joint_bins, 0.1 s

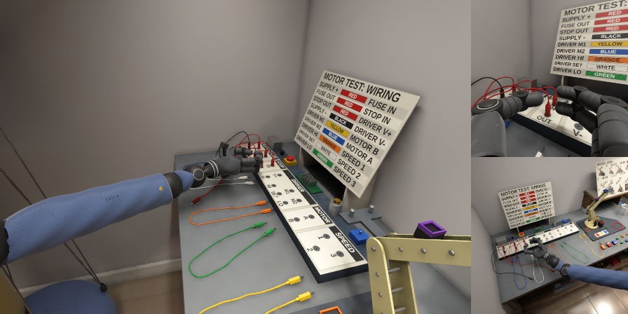R joints 19 25 -51 81 26 -2 125, 928 -104 109, 96 28 -3, 28 -96 -1, 19, tips 0 -21 159, 15 20 160, -15 20 160. Torso joints 933. Base. Camera 543 -840 538, 34 81 -47, 92 -39 0

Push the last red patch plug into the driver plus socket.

126 127 130 135 133 114 122 31 128 128 128 128 128 128 128 128 128 128 128 128 128
